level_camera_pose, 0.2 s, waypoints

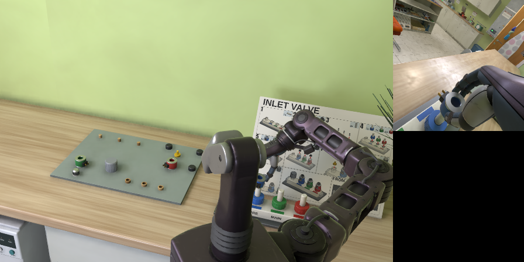R 215 749 1023, -15 97 -17, -98 -16 -10, 29, tips 12 18 104, 20 59 105, 5 60 105, -8 36 47, -18 35 43. Base. Camera 877, 2 51 86, 100 -5 0
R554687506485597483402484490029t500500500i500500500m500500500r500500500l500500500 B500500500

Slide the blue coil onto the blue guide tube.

R554687506486597482402485491014t502523493i498487496m500490497
